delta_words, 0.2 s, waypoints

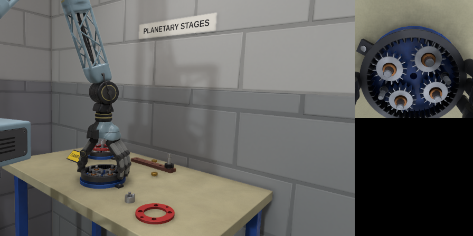R -255 303 928, 1 100 -1, 98 -1 -18, 148, tips 0 -87 177, 30 78 179, 0 84 179, -30 78 179. Base. Camera 348, 1 11 99, 100 -5 0

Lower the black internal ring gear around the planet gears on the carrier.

R down 3 tipaway 0 close 15t500533507i500481503m500481504r500483503 B500500500
